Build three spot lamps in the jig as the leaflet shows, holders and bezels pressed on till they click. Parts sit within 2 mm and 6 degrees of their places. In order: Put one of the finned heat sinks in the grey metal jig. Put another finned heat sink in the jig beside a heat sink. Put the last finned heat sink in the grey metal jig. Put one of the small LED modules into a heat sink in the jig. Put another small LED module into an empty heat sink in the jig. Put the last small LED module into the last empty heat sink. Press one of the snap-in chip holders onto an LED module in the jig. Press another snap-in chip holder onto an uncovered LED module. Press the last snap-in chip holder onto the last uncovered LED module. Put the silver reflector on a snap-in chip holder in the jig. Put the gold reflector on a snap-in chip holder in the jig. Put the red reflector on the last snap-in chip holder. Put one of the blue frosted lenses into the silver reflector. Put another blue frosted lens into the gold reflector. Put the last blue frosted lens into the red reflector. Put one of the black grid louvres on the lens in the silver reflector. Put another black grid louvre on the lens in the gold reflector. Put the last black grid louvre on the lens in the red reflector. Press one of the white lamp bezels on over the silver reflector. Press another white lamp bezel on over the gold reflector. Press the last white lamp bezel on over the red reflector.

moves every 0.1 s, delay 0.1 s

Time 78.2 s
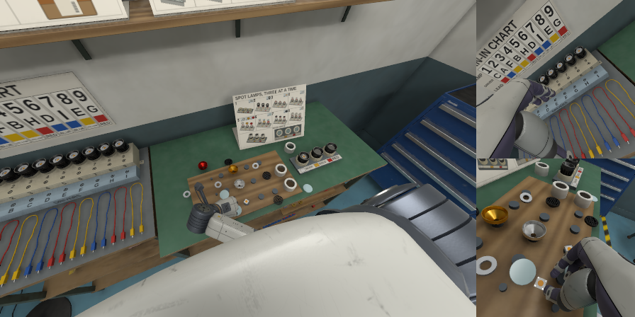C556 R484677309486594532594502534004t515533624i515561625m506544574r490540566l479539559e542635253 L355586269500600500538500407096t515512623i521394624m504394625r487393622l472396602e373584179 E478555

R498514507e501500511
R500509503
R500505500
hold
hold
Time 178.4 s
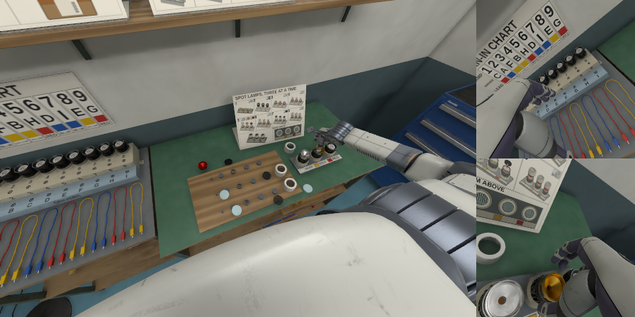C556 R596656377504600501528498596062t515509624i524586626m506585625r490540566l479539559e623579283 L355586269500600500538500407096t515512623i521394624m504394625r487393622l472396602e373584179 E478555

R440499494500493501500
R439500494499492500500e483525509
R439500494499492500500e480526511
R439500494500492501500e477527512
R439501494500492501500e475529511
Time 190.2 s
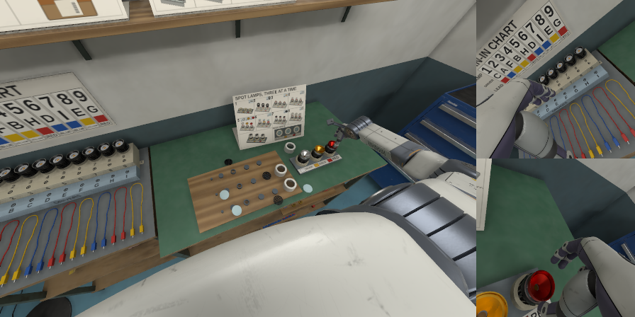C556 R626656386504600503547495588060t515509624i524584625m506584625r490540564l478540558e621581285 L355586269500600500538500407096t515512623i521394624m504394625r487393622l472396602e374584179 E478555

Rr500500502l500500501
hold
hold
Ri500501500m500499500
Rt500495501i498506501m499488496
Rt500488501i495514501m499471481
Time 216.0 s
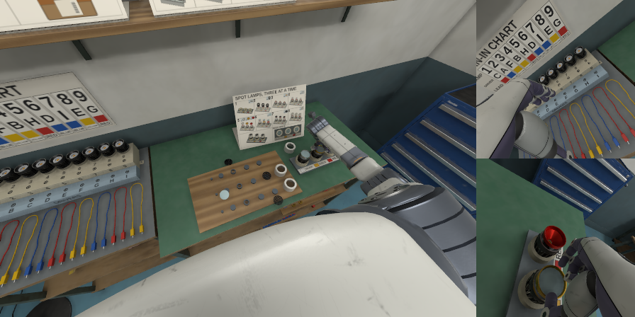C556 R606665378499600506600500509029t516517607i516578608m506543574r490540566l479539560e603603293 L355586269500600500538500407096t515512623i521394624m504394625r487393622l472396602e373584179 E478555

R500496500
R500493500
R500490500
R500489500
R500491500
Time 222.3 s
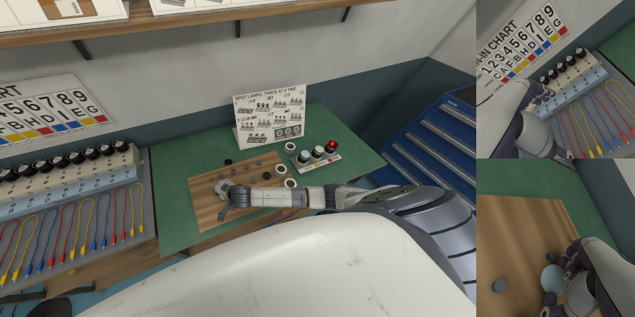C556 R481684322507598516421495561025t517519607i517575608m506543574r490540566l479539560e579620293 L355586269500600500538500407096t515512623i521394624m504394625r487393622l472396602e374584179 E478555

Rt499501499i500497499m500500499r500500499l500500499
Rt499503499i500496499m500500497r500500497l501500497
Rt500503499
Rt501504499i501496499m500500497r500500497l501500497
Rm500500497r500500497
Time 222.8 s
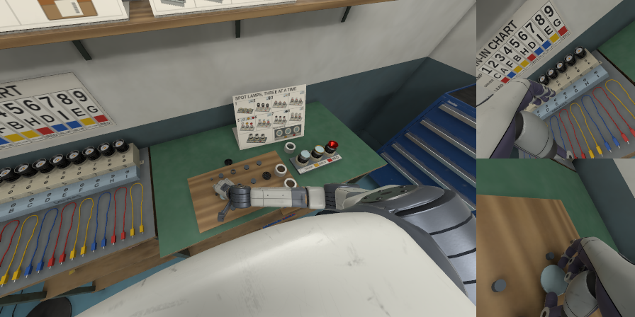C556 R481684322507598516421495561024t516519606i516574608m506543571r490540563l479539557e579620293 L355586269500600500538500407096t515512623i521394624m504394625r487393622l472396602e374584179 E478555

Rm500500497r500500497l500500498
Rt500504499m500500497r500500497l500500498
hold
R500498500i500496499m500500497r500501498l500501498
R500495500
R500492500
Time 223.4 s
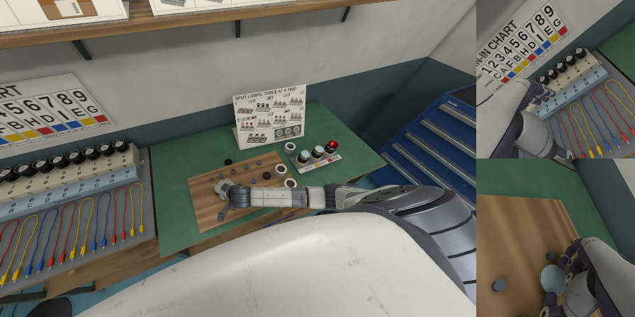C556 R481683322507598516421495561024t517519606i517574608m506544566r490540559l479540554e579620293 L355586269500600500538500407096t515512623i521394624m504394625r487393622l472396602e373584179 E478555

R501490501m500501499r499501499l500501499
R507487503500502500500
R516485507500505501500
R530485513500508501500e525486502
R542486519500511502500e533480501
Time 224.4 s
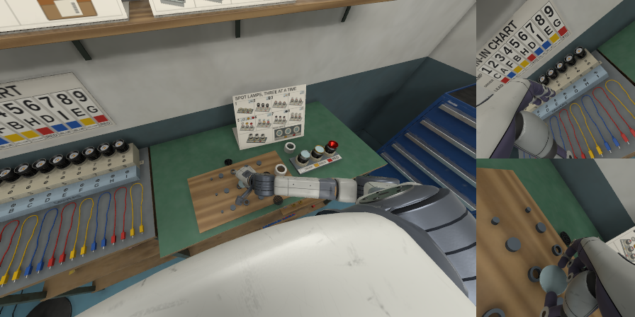C556 R507672333506599513438493578025t517519606i516574608m506544564r490541558l478541552e599607292 L355586269500600500538500407096t515512623i521394624m504394625r487393622l472396602e373584179 E478555

R556487525499519503500e531467496
R557489526499519503500e528466496
R556489525499519502500e525466496
R557490525500519502500e522466497
R557490525499520502500e520465498
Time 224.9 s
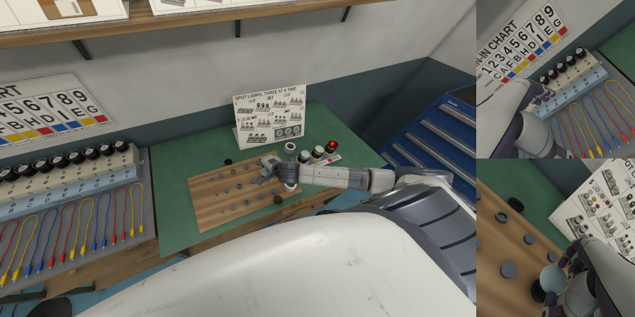C556 R533666345505599510465493593025t517519606i516574608m506544564r490541558l478541552e614591290 L355586269500600500538500407096t515512623i521394624m504394625r487393622l472396602e373584179 E478555

R557491526499520503500
R557491526499520503500
R557493526499520503500
R557493525499520503500
R557494525499520502500
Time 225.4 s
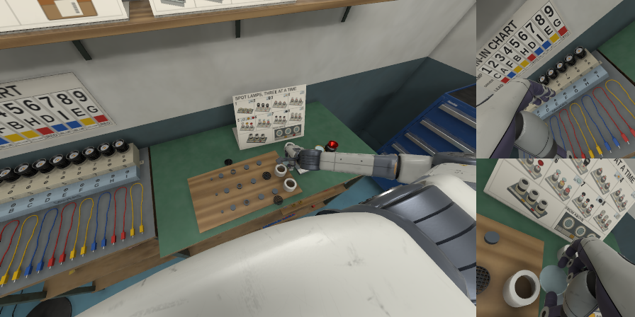C556 R563661358502600506501494600025t517519606i516574608m506544564r490541558l478541552e623573289 L355586269500600500538500407096t515512623i521394624m504394625r487393622l472396602e374584179 E478555

R558494525499520502500
R557495525499519503500
R558496526499519503500
R557497525499518502500
R558497526500517502500
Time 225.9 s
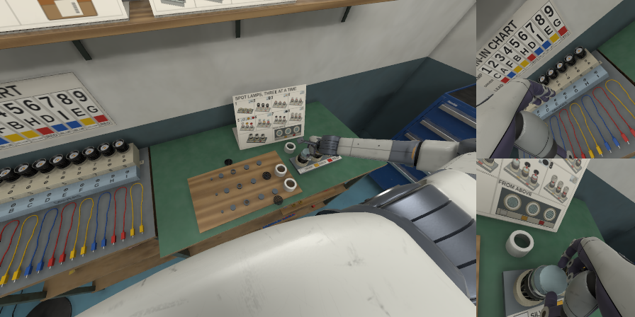C556 R588659369500600504530496595025t517519606i516574608m506544564r490541558l478541552e624565290 L355586269500600500538500407096t515512623i521394624m504394625r487393622l472396602e374584179 E478555

R558497525500517502500
R557497525500516502500
R554498524499514502500
R549499522499512501500
R538499517500509501500
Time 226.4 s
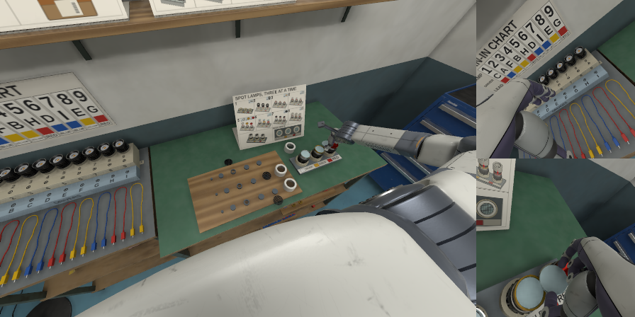C556 R615658381497600504554499584025t517519606i516574608m506544564r490541558l478541552e624566291 L355586269500600500538500407096t515512623i521394624m504394625r487393622l472396602e374584179 E478555

R527499512500507500500
R514499506
hold
hold
hold
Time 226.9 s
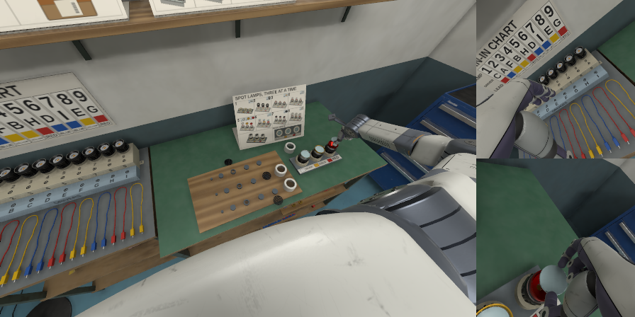C556 R627658386496600503562500578025t517519606i516574608m506544564r490541558l478541552e622570292 L355586269500600500538500407096t515512623i521394624m504394625r487393622l472396602e373584179 E478555

hold
R501501499503500504500
R501501499506500507500
R502500498509500509500
R501500498509500509500
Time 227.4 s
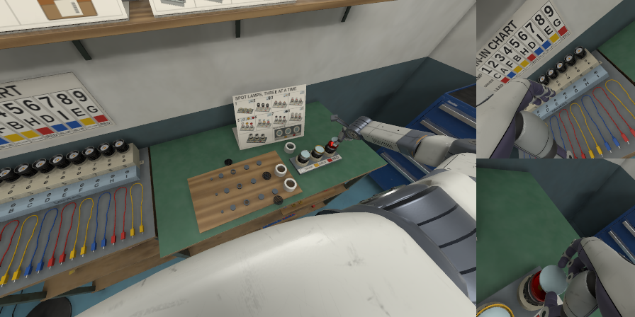C556 R627658386489599510562499578025t517519606i516574608m506544564r490541558l478541552e623568291 L355586269500600500538500407096t515512623i521394624m504394625r487393622l472396602e374584179 E478555

hold
hold
hold
hold
hold
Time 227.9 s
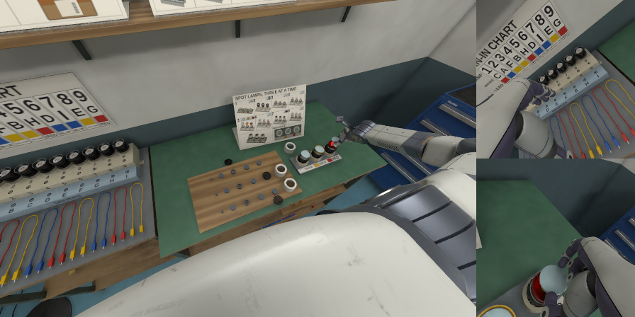C556 R627658386484598514562499578025t517519606i516574608m506544564r490541558l478541552e624567290 L355586269500600500538500407096t515512623i521394624m504394625r487393622l472396602e374584179 E478555

R500506500501500501500
R500512500502500501500
R500517500
R501515500
R500512500
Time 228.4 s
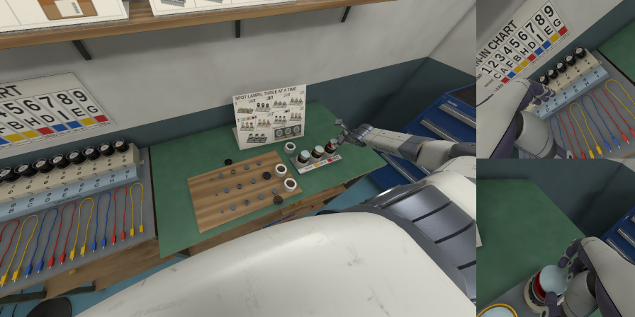C556 R626663386483597516562498578025t517519606i516574608m506544564r490541558l478541552e623570290 L355586269500600500538500407096t515512623i521394624m504394625r487393622l472396602e373584179 E478555

R501507500
R500504500
hold
hold
hold
Rt499503500r500501500
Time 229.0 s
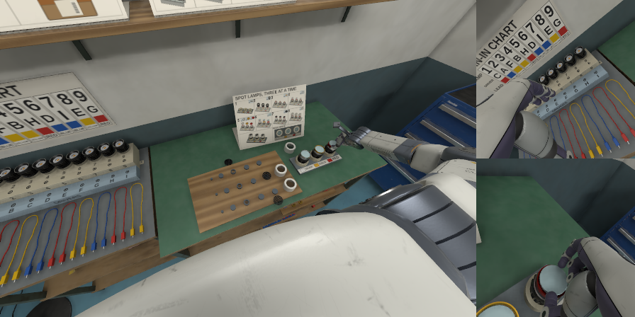C556 R627665386483597516562498578025t517519606i516574608m506544564r490541558l478541552e622573290 L355586269500600500538500407096t515512623i521394624m504394625r487393622l472396602e374584179 E478555

Rt500501500i500499500
Rt500499500i500501500r500499500
Rt500497501i500504500r500499500
hold
Rt500498500m500499504r500500503l500499503
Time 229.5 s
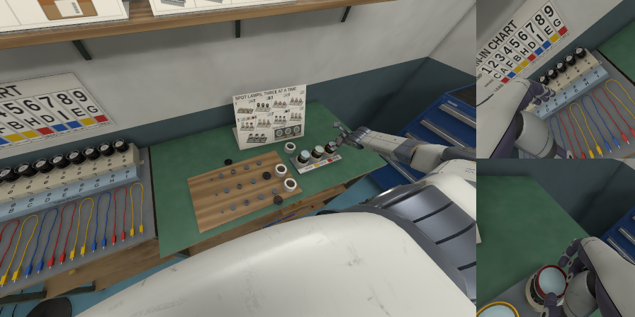C556 R627665386483597516562498578028t517517607i516577608m506544564r490541558l478541552e622573290 L355586269500600500538500407096t515512623i521394624m504394625r487393622l472396602e374584179 E478555

Rm500499505r500500504l500499504
Rl501499502
R500499500l501500501
Rm500500502r500500502l500500501
R500499500t499499500m500500504l500500502
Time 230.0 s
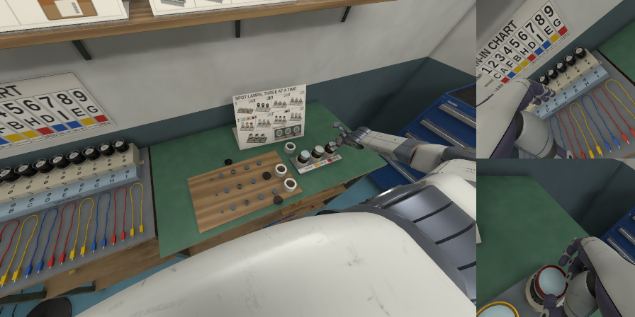C556 R627665386483597516562498578029t517516607i516578608m506543569r490541562l479540556e622573290 L355586269500600500538500407096t515512623i521394624m504394625r487393622l472396602e374584179 E478555

R500496500r500499503
R500493500m500500503r500500502l500500502
R500489500r500500502
R499489500
R500492500r500500501
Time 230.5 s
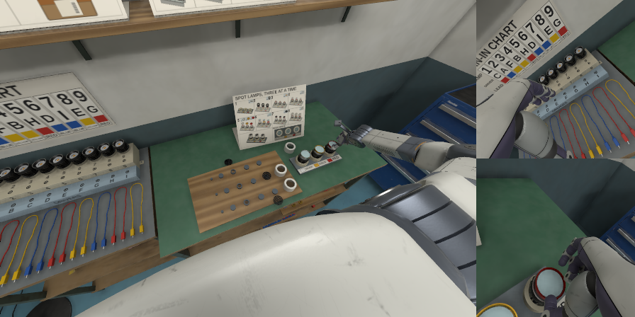C556 R627662386483597516563498578030t516515607i516578608m506543574r490540565l478540558e623571290 L355586269500600500538500407096t515512623i521394624m504394625r487393622l472396602e373584179 E478555

Rl501499501
hold
R500500500
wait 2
R490499499500499500500
R479499498499498500500
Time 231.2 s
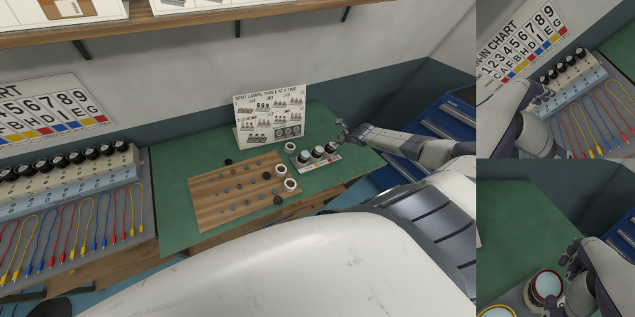C556 R627661386483597516562498578030t516515607i516578608m506543574r490540566l479539559e623569290 L355586269500600500538500407096t515512623i521394624m504394625r487393622l472396602e373584179 E478555

R464499497499497499500e500497501
R454500496498496498500
R445500495498495498500
R441500495497494498500
R439500495497494498500
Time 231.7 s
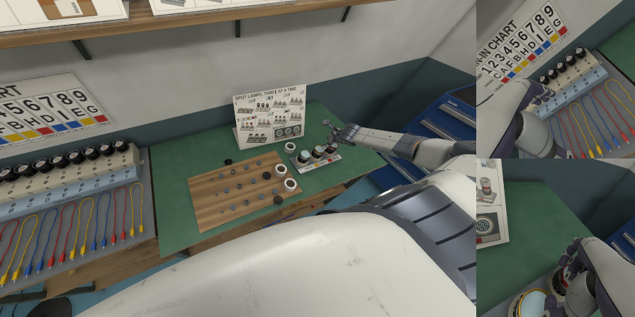C556 R610660385484598513558498581030t516515607i516578608m506543574r490540566l479539559e623569290 L355586269500600500538500407096t515512623i521394624m504394625r487393622l472396602e373584179 E478555

R440500495497494498500
R439502495496493498500
R439503495496493498500
R439504495496493498500
R439504494496493498500e478528513
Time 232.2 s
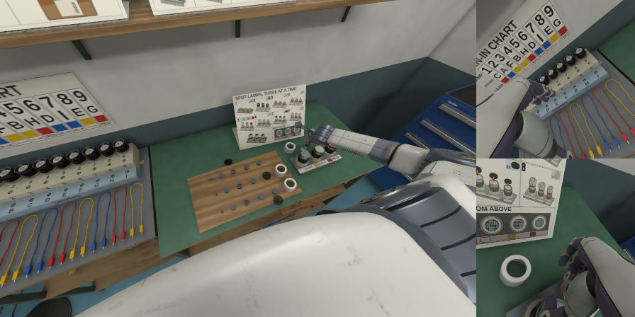C556 R578661381487599506548501588030t516515607i516578608m506543574r490540566l479539559e616584294 L355586269500600500538500407096t515512623i521394624m504394625r487393622l472396602e373584179 E478555

R440505495496493498500e476527514
R439506495496492497500
R439507495496492497500
R439507495497493498500
R440508495497493498500
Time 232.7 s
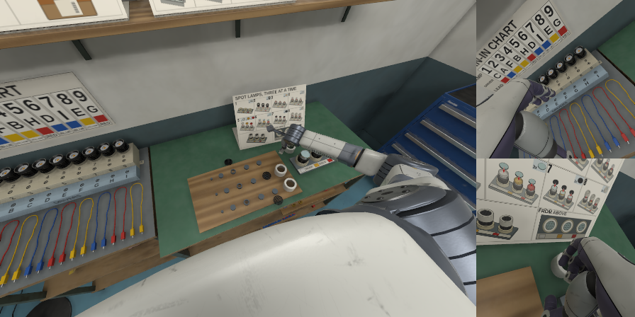C556 R552663379491600499538505592030t516515607i516578608m506543574r490540566l479539559e606594299 L355586269500600500538500407096t515512623i521394624m504394625r487393622l472396602e373584179 E478555

R440510494496493498500
R440510495496493497500e458520517
R440511494496493497500e456518517
R439511495497493497500e454516515
R440512494497493498500e452515512
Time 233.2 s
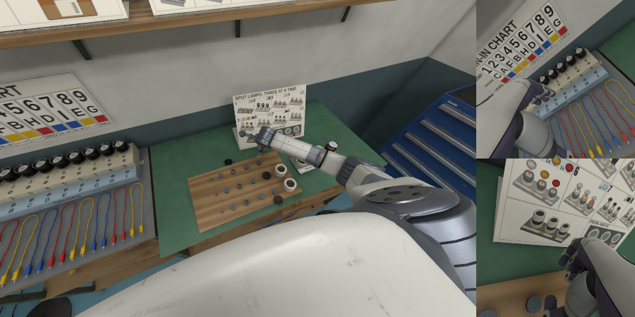C556 R524667376496600492528509596030t516515607i516578608m506543574r490540566l479539559e586606307 L355586269500600500538500407096t515512623i521394624m504394625r487393622l472396602e373584179 E478555

R440513495497494498500e450513511
R442513495497494498500e450510509
R444513495498495499500e450508508
R450511495498495499500
R461509496499497499500
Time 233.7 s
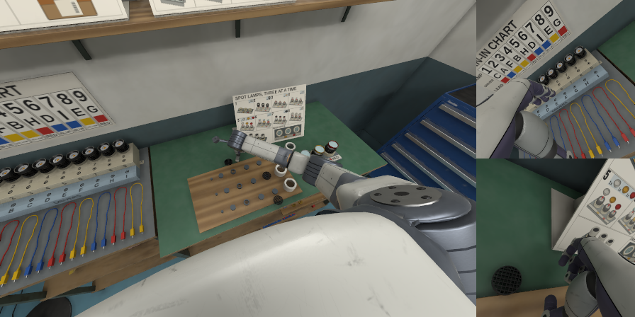C556 R493674373500599487518513598030t516515607i516578608m506543574r490540566l479539559e558612312 L355586269500600500538500407096t515512623i521394624m504394625r487393622l472396602e374584179 E478555

R473506497499498499500
R486502499
R495501500
hold
hold
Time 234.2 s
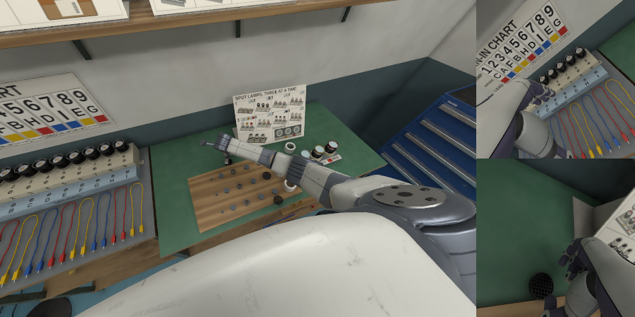C556 R484676372502599485515514598030t516515607i516578608m506543574r490540566l479539559e551612313 L355586269500600500538500407096t515512623i521394624m504394625r487393622l472396602e374584179 E478555

hold
R500504499499506499500
R500509499499511498500
R499513498498513498500
R500515498499511498500
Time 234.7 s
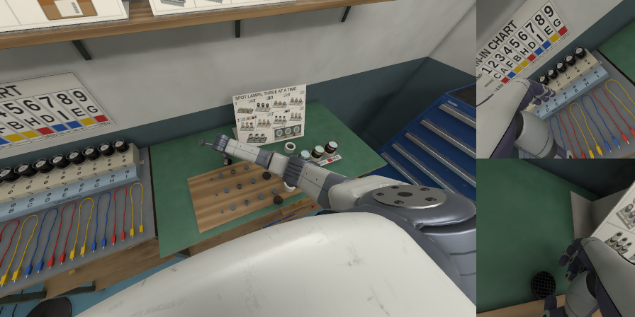C556 R484678372502599484524515596030t516515607i516578608m506543574r490540566l479539559e549613312 L355586269500600500538500407096t515512623i521394624m504394625r487393622l472396602e373584179 E478555

R500516497499507499500
R501517497500503499500
R501513497
R501509498
R500505499
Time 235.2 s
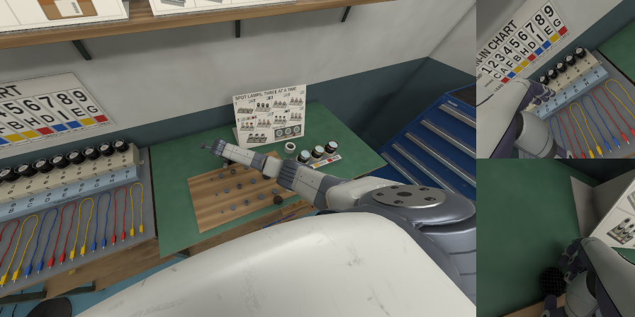C556 R484685370502599483532515593030t516515607i516578608m506543574r490540566l479539559e543614310 L355586269500600500538500407096t515512623i521394624m504394625r487393622l472396602e373584179 E478555

hold
hold
hold
Rt501505499i500495500
hold
Ri501495500
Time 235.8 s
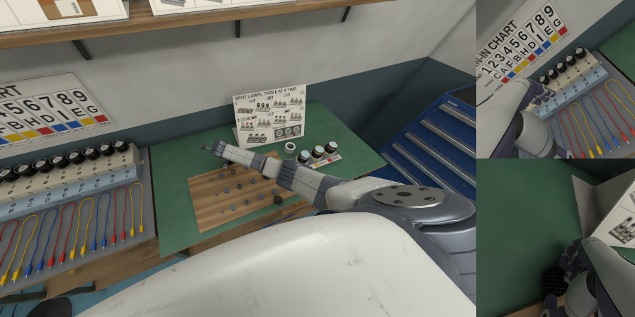C556 R484686370502599483532515593026t516518607i516575608m506543574r490540566l479539559e543615310 L355586269500600500538500407096t515512623i521394624m504394625r487393622l472396602e373584179 E478555

Rt500501500i500499500
Rt500503500i501497499m500500498r500500498l500500499
Ri500496498m500500497r500500497l501500497
Rt500504499m500500497
Ri500496499m500500497r500500497l501500497
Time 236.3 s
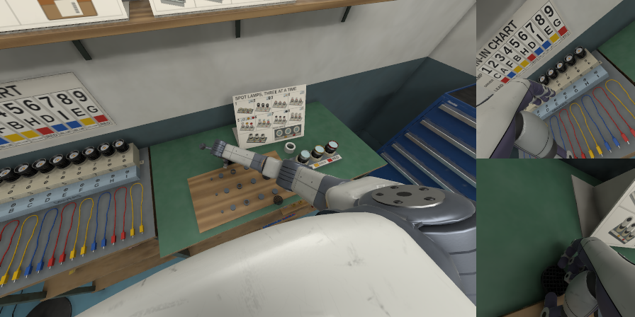C556 R484686370502599483532515593025t516518607i516574607m506543571r490540564l479539557e543615310 L355586269500600500538500407096t515512623i521394624m504394625r487393622l472396602e374584179 E478555

Rm500500497r500500497
Rm500500497l500500498
Rt500504499m500500497r500500497l500501498
R500500500
R500498500m500501498r500501498l500501498
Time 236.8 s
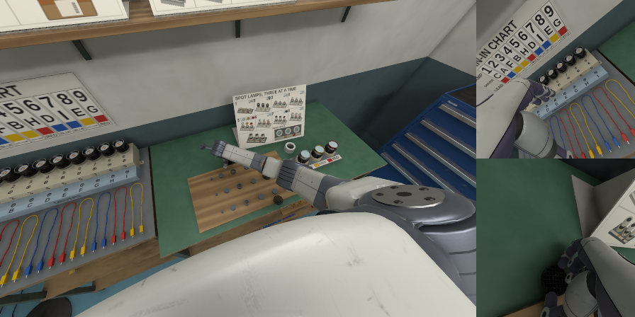C556 R484686370502599483532515594025t516519607i516574607m506543567r490540560l479540554e543615310 L355586269500600500538500407096t515512623i521394624m504394625r487393622l472396602e374584179 E478555

R500495500
R500492500
R502489500m500500499r500501499l500501499
R507487500
R515485500500499500500
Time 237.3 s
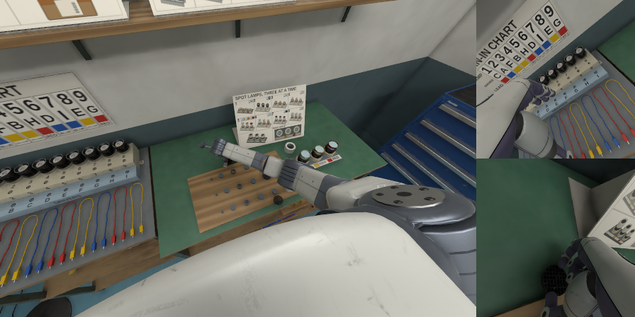C556 R484682370502599483532515594025t516519607i516574607m506544565r490541558l478541552e544614310 L355586269500600500538500407096t515512623i521394624m504394625r487393622l472396602e374584179 E478555

R529484500501498501500e537497502
R540482500502497501500
R550481499502497501500
R553480499502496502500
R555481499503496502500
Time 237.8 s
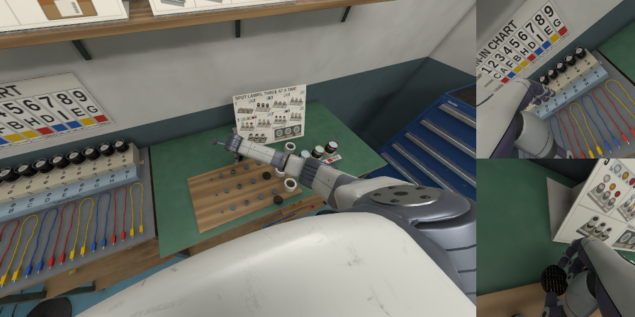C556 R501674370502599486528513595025t516519607i516574607m506544565r490542558l478541552e562613310 L355586269500600500538500407096t515512623i521394624m504394625r487393622l472396602e373584179 E478555

R555482499503495502500e559482490
R555483499503495502500e558477489
R557483500503495502500
R557485499503495501500
R558486499503495501500
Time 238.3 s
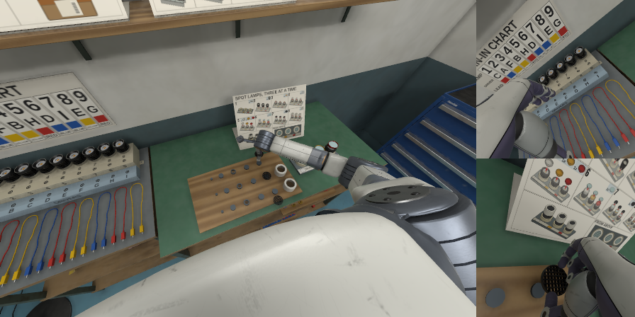C556 R527666370499600491520509598025t516519607i516574607m506544565r490542558l478541552e590605305 L355586269500600500538500407096t515512623i521394624m504394625r487393622l472396602e374584179 E478555

R557487499503495502500
R557489500503495502500
R557490500502496502500
R558492500502496502500
R559493499503496502500
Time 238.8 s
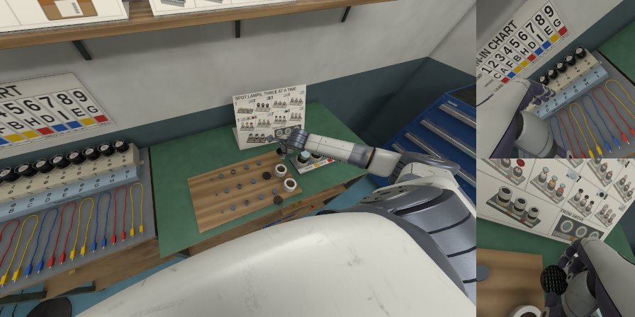C556 R555660370497600496513504599025t516519607i516574607m506544565r490542558l478541552e612587297 L355586269500600500538500407096t515512623i521394624m504394625r487393622l472396602e374584179 E478555

R558494499503496502500
R554494499503496501500
R548495500502497501500
R538497500
R526498500500499501500
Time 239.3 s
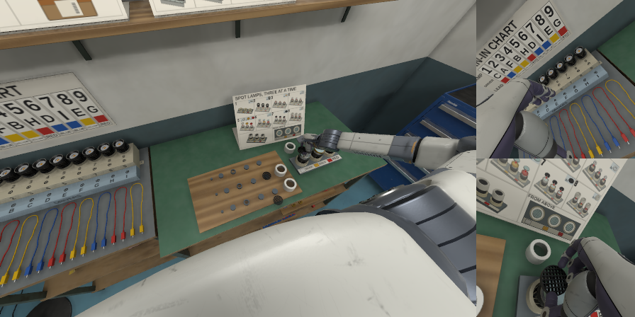C556 R580658370495600500506500600025t516519607i516574607m506544565r490542558l478541552e624565291 L355586269500600500538500407096t515512623i521394624m504394625r487393622l472396602e374584179 E478555

R514500499500499500500
hold
hold
hold
R500507500501502504500
R500513500502503508500
